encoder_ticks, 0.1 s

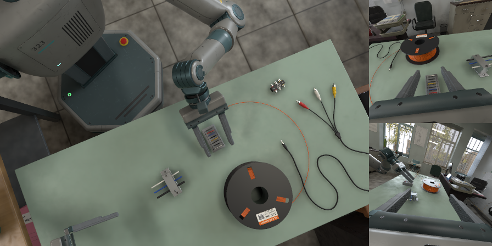R joints 45 76 -48 109 152 -35 96, 605 -285 157, 45 88 -15, 89 -43 15, 128. L joints 44 29 -45 134 -159 93 45, 626 91 57, 77 -26 -58, -32 -95 0, 69. Torso joints 562. Camera 563 3 953, -7 7 -99, 72 70 0
2560,2909,1497,3290,3782,1654,3140,128,2543,2376,1531,3573,244,3108,2559,69,562

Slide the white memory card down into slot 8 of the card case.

2560,2909,1497,3290,3783,1654,3139,128,2617,2365,1559,3610,318,3199,2582,81,562
